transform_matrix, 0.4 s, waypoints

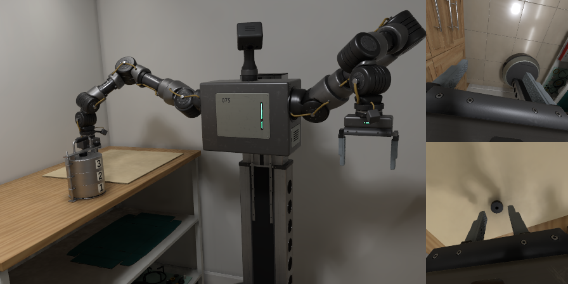R 152 -757 905, 0 0 -100, 9 100 0, 43. L 452 475 1082, 0 0 -100, 0 -100 0, 110. Base. Camera 1528 587 1368, -87 -45 -21, -45 89 -4
right matrix: -0.996 0.093 0.001 0.152 0.093 0.996 -0.001 -0.757 -0.001 -0.001 -1.000 0.905; gripper: 0.043
left matrix: 1.000 0.001 0.000 0.452 0.001 -1.000 0.000 0.475 0.000 0.000 -1.000 1.082; gripper: 0.110
base: 0.000 0.000 0.000

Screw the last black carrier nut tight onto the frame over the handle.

right matrix: -1.000 -0.016 0.005 0.151 -0.016 1.000 0.002 -0.758 -0.005 0.002 -1.000 0.878
left matrix: 1.000 0.001 0.000 0.451 0.001 -1.000 0.000 0.475 0.000 0.000 -1.000 1.082
